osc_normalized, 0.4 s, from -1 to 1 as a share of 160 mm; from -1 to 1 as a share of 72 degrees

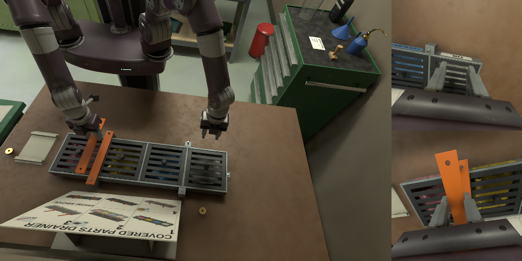R 418 -5 121, 1 0 -100, 1 100 0, 32. L 370 444 146, 0 0 -100, 1 100 0, 42. Base. Camera 776 364 812, -53 3 -85, -8 99 8

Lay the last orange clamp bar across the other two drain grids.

[-0.001, -0.020, 0.000, 0.002, 0.000, 0.000, 0.54, -0.001, -0.021, 0.010, 0.002, 0.000, 0.000, 0.10, 0.003, 0.084, 0.000]
